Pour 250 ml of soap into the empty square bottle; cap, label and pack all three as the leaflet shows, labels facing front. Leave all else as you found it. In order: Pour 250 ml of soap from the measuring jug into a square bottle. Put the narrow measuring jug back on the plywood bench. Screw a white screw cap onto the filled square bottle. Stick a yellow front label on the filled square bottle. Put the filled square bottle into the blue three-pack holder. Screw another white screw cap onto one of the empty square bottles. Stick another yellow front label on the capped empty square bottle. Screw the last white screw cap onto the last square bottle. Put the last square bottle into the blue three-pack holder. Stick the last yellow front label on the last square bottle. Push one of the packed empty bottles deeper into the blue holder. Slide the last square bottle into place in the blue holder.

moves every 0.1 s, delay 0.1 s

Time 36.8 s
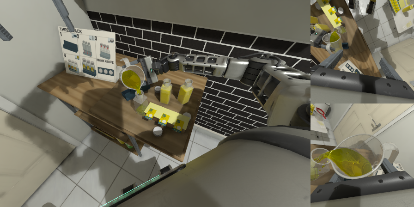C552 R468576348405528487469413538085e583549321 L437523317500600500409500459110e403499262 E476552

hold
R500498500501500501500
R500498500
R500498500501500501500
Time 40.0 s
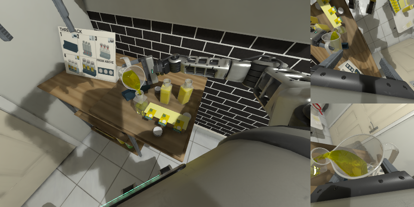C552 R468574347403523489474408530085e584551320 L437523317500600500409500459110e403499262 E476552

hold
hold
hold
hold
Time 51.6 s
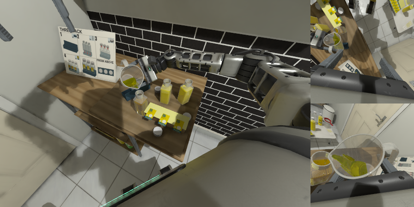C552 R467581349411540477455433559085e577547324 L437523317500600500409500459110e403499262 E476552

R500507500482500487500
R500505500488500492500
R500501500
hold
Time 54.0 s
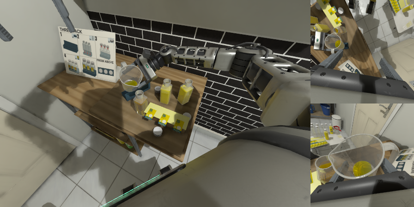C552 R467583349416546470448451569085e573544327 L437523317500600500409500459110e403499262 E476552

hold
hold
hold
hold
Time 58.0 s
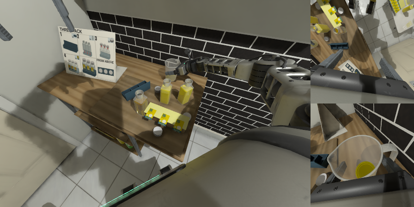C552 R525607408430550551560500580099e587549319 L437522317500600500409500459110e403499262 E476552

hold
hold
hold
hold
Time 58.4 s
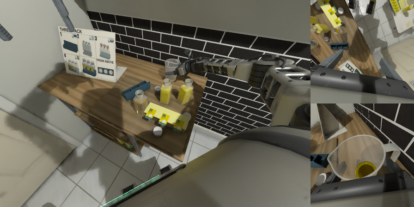C552 R525607408431551551560500580099e587549319 L437522317500600500409500459110e403499262 E476552

R500500500
hold
hold
R507494494 L498513514517514501500e483498482
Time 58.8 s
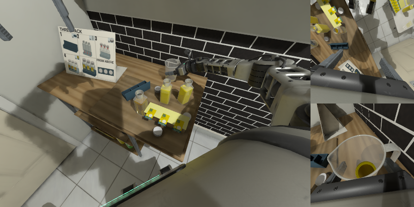C552 R525607408430551551559500580099e587549319 L437522317500600500409500459110e403499262 E476552

R514489488 L495526527533529502497e466506468
R519484485 L491528528537536509500e463518467
R519484485 L491525526536536516500e468527472
R524482483 L492522523534536522500e474527474
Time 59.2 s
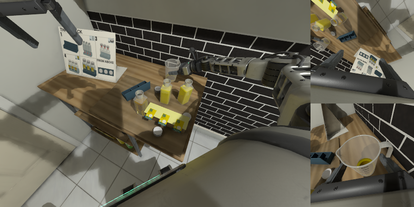C552 R532602402431551551560500580099e597544314 L434534329499588547400497505107e390506250 E476552

R528480479500499499488 L492520519531535527497e477526474
R534484472502494491500 L493518514529534531500e481524475
R539493467504488483474 L495518511527533533500e484522475
R543499463506484477500 L498518507525532535500
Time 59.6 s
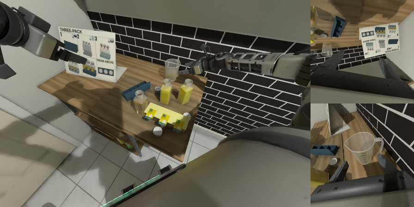C552 R546595391433557548552490585071e609535304 L431542335500559580425446539104e381516239 E476552

R543503459506482474490 L500518504524531536500
R537504455506481473500 L502518501524531537500
R529505451505480474500 L504519499524530538497
R518504448503478476500 L506520496524530538500
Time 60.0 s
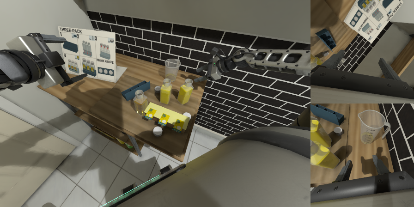C552 R562596372447576538520468593061e618529290 L432549336515532593486407534101e377526230 E476552

R510504445501476477500 L508520494524530537500
R502504445500476477500 L510521491524530534500
R496505448500477478500 L511522488524529532500
R491505456499479482500 L509523486522527528500
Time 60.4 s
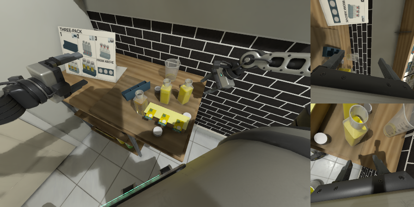C552 R564598350465590524478466591061e622524280 L436558332544515589542410494101e377538222 E476552

R487507464498481485500 L508521486519524523497
R485507469498482487500 L508520485518523520500e509534492
R477510468496480486500 L509522481522527520500e511532497
R467514466494476485500 L511526475527533521500
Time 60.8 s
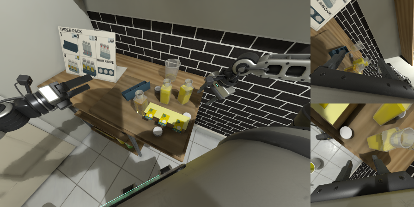C552 R557601335479597514447477581061e621525283 L440567325570510571558435451098e380554218 E476552

R460517466493473484500 L510531469530537519500
R458518467493473483500 L508530464532540515497
R469512477495481488500 L505529459533542507500
R486505490498492495500e485506520 L502527456532543500500
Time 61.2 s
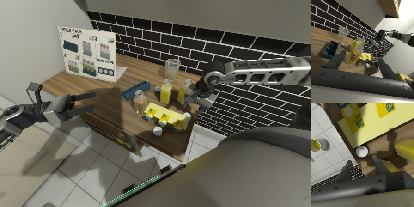C552 R542607322497600501420497560061e613533299 L442579313594506533533475409095e385563222 E476552

R498501498499498499500e496499505 L501517467523531497500
L501506485510515498500
hold
hold
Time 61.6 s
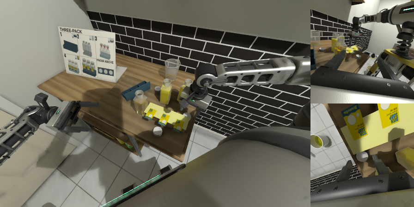C552 R541608321500600500417500556061e609535304 L443585302600499498498500400095e391569233 E476552

hold
hold
hold
L501499500
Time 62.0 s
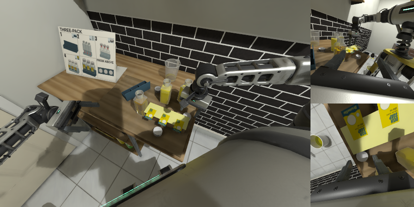C552 R541608321500600500418500557061e609535304 L443585302600499498498500400095e391569233 E476552

hold
hold
R501514501
R502526502
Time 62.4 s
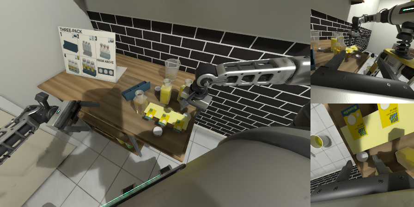C552 R541610322500600500418500557061e609535304 L443585302600499498498500400095e391569233 E476552

R502529501
R501524500500500500492
R500515500
R500506501
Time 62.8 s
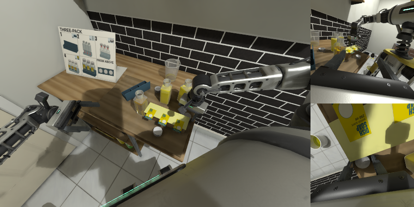C552 R542620322500600500418500557053e607539305 L443585302600500498498500400095e391569233 E476552

hold
hold
R500500500500500500460
R500500500500500500460
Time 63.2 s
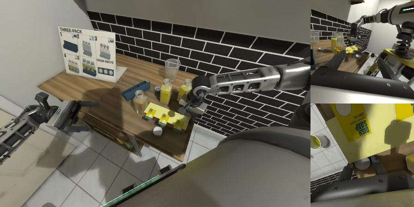C552 R542620322500600500418500557042e607539305 L443585302600500498498500400095e391569233 E476552

R500500500500500500490
R500500500500500500490
R500500500500500500490
hold
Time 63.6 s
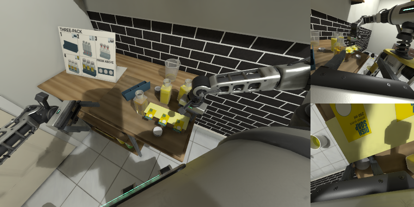C552 R542620322500600500418500557041e607539305 L443585302600500498498500400095e391569233 E476552

hold
hold
R498485500
R495469500500499500500
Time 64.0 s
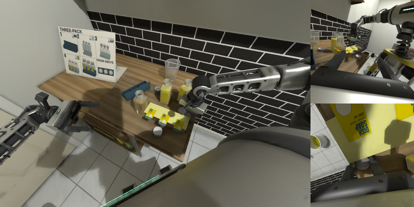C552 R541618322500600500418500557041e607538305 L443585302600500498498500400095e391569233 E476552

R490459502500495500500 L500500500
R485455503500491499500
R480452504500489499500
R478451504500488500500e485489517
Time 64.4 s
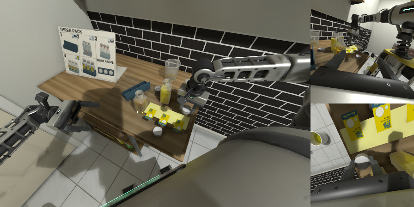C552 R537602323500600500413500549041e607536306 L443585302600499498498500400095e391569233 E476552

R475455505500488500500
R472461505500488500500
R466469507499488500500
R460476508500488500500
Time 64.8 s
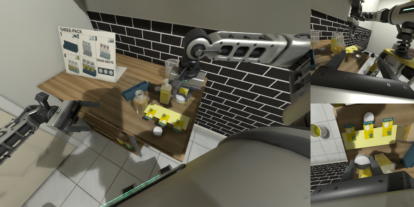C552 R525584325500600501406500533041e599532314 L443585302600500498498500400095e391569233 E476552

R454486509500489500500
R450494510500489500500
R447499511500489500500
R446500511501488500500
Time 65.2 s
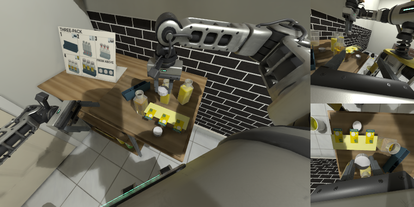C552 R503578329501600500401501515041e574531328 L443585302600500498498500400095e391569233 E476552

R445501511501488500500
R448501511500489501500
R466500507500493501500
R488500503
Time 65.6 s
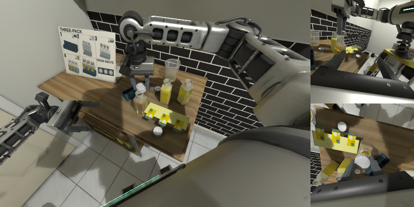C552 R483578333501600500400501499041e554531332 L443585302600499498498500400095e392569233 E476552

hold
hold
hold
hold
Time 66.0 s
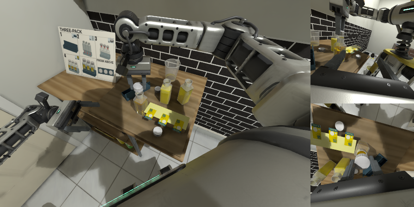C552 R482578333500600500400500499041e554531332 L443585302600500498498500400095e391569233 E476552

R500504495506500500500
R501507490512500500500
R500508491515500501500
R500508497515500501500
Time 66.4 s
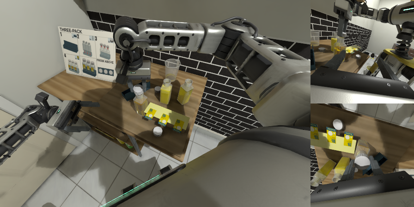C552 R483581330500599514400500499041e554531332 L443585302600499498498500400095e391569233 E476552

R500506502510500500500
R500503504505500499500
R500502505
R500502504500500500500
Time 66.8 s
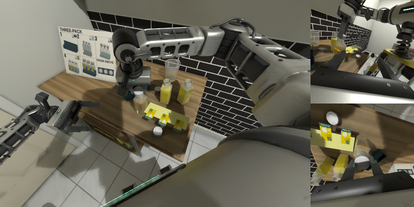C552 R482583331500597524400500499041e553531332 L443585302600499498498500400095e391569233 E476552

R500502503496500501500
R500502502492500501500
R500504501489500500500
R500505500487500500500
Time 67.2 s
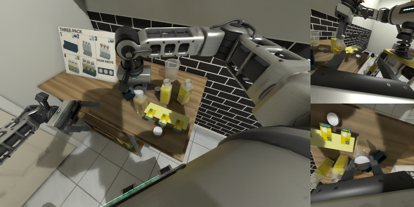C552 R482584332500599514400500499041e554533332 L443585302600500498498500400095e391569233 E476552

R500506499488500500500
R500507499491500500500
R500505499495500500500
hold
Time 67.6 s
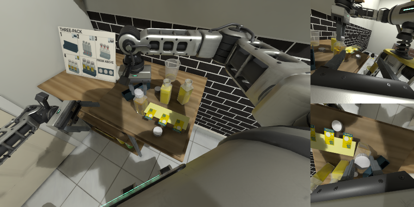C552 R482586332500600500400500500041e555535331 L443585302600500498498500400095e391569233 E476552

hold
hold
hold
hold
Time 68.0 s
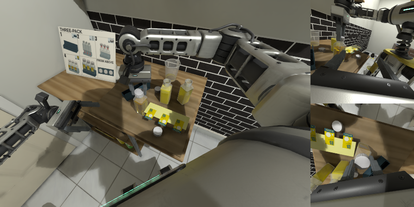C552 R482586332500600501400500500041e555535331 L443585302600500498498500400095e391569233 E476552

hold
hold
R500501499500509500500
R500502499500527500500
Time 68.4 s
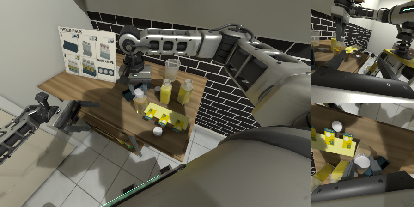C552 R483586332500600501400500504041e555535331 L443585302600500498498500400095e391569233 E476552

R500502499500541500500
R500503500499547500500
R500503500499548500500
R500503499500548500500
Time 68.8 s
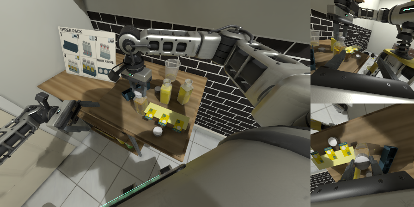C552 R482586332500600500422500563041e554536331 L443585302600500498498500400095e391569233 E476552

R500503499500548500500
R500503500500548500500
R500503500500548500500
R500503499500549500500
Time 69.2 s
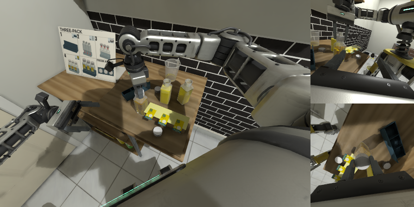C552 R483586332500600500472500596041e554537331 L443585302600500498498500400095e391569233 E476552

R500503499500549500500
R500503499500548500500
R500503499500548501500
R500503499500548501500
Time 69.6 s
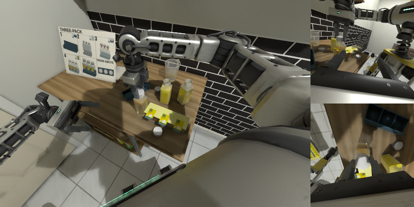C552 R483586332500600500541499591041e554538331 L443585302600500498498500400095e391569233 E476552

R500504500500548500500
R499504500500548500500
R499503499500548501500
R500503499500548501500
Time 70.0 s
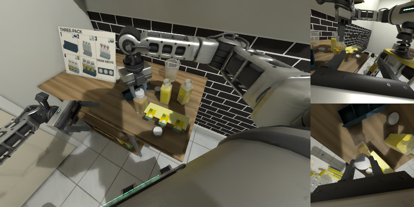C552 R483586332500600500594500535041e554541331 L443585302600500498498500400095e391569233 E476552

R500503500500548501500
R499504500500548500500
R499504499500548500500
R500503499500548501500
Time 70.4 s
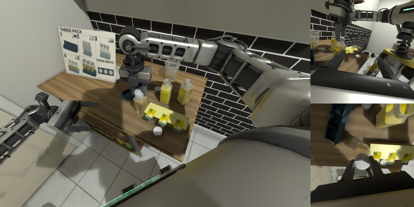C552 R483586332501600500594500467041e554542330 L443585302600500498498500400095e391569233 E476552

R500503500500549501500
R499503500500549501500
R499503500500548500500
R499503500500543500500
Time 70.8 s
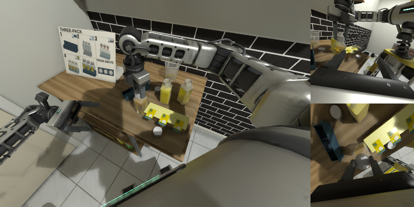C552 R483586332500600500550500414041e553545330 L443585302600500498498500400095e391569233 E476552

R499503500500527501500
hold
hold
R499503500
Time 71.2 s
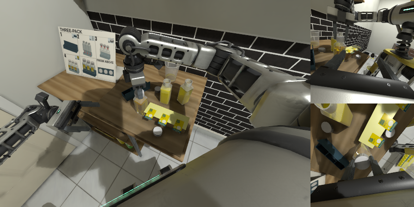C552 R483587332500600500529500404041e553545330 L443585302600500498498500400095e391569233 E476552

hold
hold
hold
R499502500
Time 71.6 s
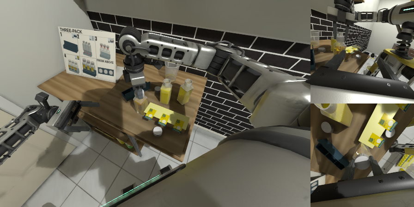C552 R483587332500600500529500404041e553545330 L443585302600500498498500400095e391569233 E476552

R497494498
R495485496500497500500
R493483495500477500500
R492488494500456500500e494480504
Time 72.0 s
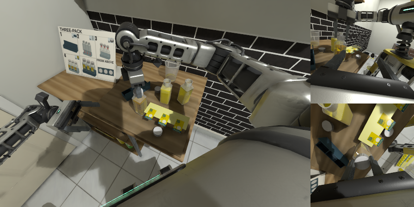C552 R481582330500600500541500409041e551543330 L443585302600499498498500400095e391569233 E476552

R491492493500445500500e494479504
R490492492501443500500e491487502
R489493490500443500500
R489492490500442500500
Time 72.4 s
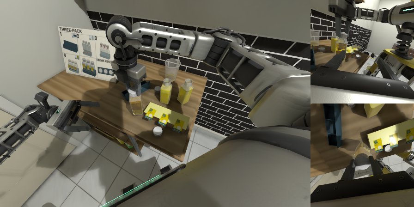C552 R477579327500600500595500468041e548537331 L443584302600500498498500400095e391569233 E476552

R490494489500442500500
R490494488500442500500
R492495487500443500500
R493496486500443500500
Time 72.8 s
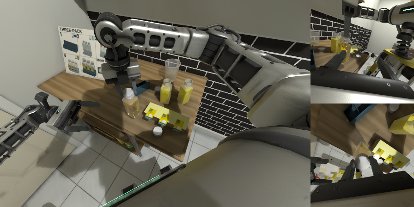C552 R473577322500600500587500550041e543535331 L443585302600499498498500400095e391569233 E476552

R495497486500442500500
R496497486500442500500
R498497485500442500500
R499498485500442500500
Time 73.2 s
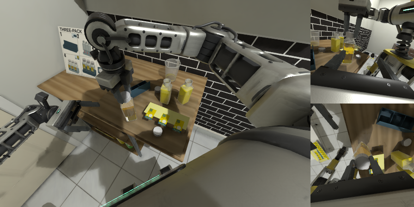C552 R471576316500600501519499598041e540534331 L443585302600499498498500400095e391569233 E476552

R500499484499442500500
R501499484499442500500
R502498484500442500500
R503497485500443500500
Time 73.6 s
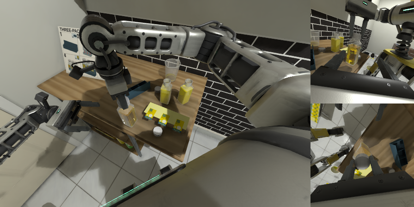C552 R471576309500600500439500579041e539533331 L443585302600499498498500400095e391569233 E476552

R504496485500443500500
R506496486500442500500e500495500 L503500500500502501500
R507495488500442500500e503485501 L522501499500511501500
R508494489500442500500e504485501 L542501498500520500500
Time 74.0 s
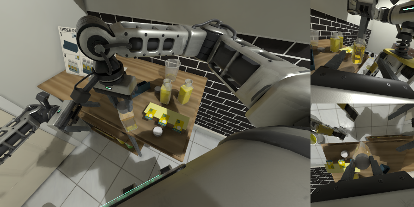C552 R474575303500600500400500506041e540531331 L446585302600500491491500400095e393569236 E476552

R509493490500442500500e503492501 L552501498500525500500e529503546
R509492490500443500500 L551501498500526500500
R510491491500443500500 L550501495500526501500
R512491492500442499500 L549502492500524501500
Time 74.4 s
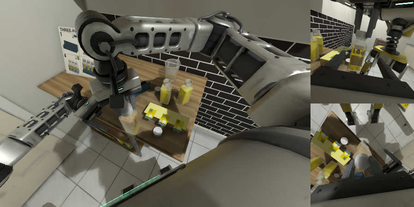C552 R478572299499600500429500429041e541528331 L468586301589500455455500411095e407570256 E476552

R512490492500442499500e507486501 L544500488500515500500e523498520
R511490491500442500500e508484500 L539500483e509508500
R511490491500442500500e506492500 L535500478
R511491492500446500500e504500500 L533500478
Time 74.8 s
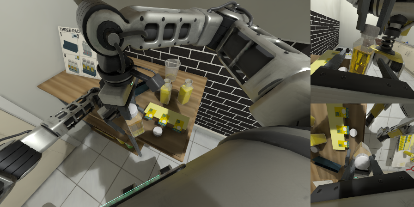C552 R483567295500600500507500400041e544524332 L486586294582500443443500418095e414573259 E476552

R507494496500466500500e503499500 L520500486
R502497499500487500500 L507500495
R500499500
L499500500
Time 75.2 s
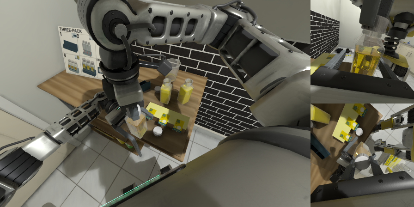C552 R485566294500600500537500407041e545524331 L491585290583500444444500417095e414574257 E476552

hold
hold
L500500500500500500460
L500500500500500500460
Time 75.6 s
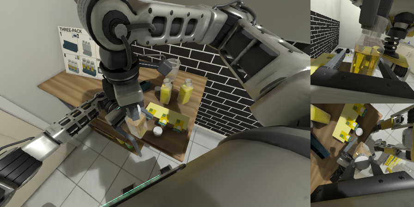C552 R485566294500600500537500407041e545524331 L491585290583500444444500417087e414574257 E476552

L500500500500500500460
L500500500501500500460
L501500500500500500490
L501500500500500500490
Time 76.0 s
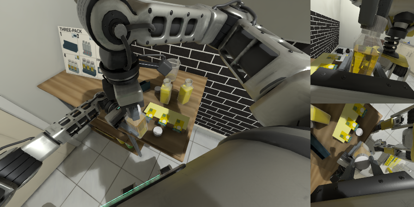C552 R485566294500600500537500407041e545523331 L491585290583500444444500417052e414574257 E476552

L501500500500500500490
hold
R499499500500504501500
R499499500500522501500
